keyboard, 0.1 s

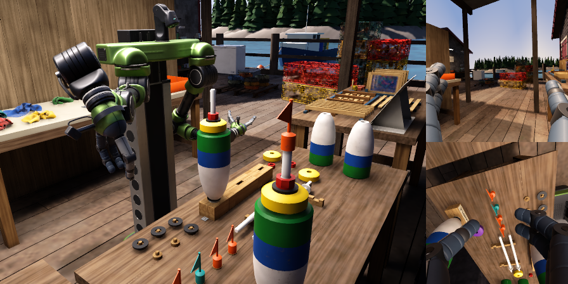R -204 294 655, 12 99 10, -68 1 74, 46, tips 0 -32 146, 12 31 146, -12 32 147. L 159 494 1816, 23 -38 90, 97 12 -19, 126, tips 0 75 145, 12 -74 147, -12 -74 147. Base. Camera 726, 0 34 94, 100 1 0

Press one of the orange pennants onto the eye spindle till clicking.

R> d15 f14 w8 k1 q1 j2
